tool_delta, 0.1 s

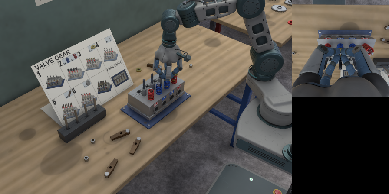R 86 826 1068, -1 100 0, -100 -1 -3, 11, tips 0 -15 155, 15 0 156, 0 15 156, -15 0 156. Base. Camera 996, -1 67 75, 100 1 0

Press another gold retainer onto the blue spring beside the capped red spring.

R499499501501500500489t500504497i490500494m500490495r510500495 B500500500
